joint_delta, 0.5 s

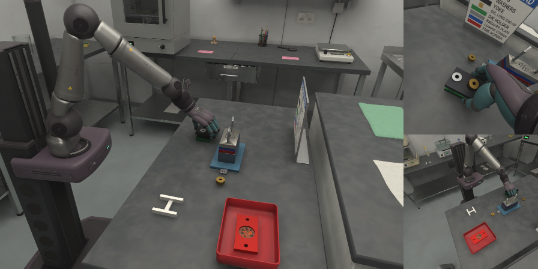R joints -11 20 12 112 -47 14 75, 533 194 18, 2 24 -97, 99 -10 0, 50, tips 16 17 125, 21 81 125, 4 81 125, -13 81 121, -27 81 109. Torso joints 554. Base. Camera 647 -813 573, -11 87 -49, 99 13 1

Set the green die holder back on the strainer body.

R644413656427717648270486t502539487i499477496m500487498r500495499l500499500 B500500500
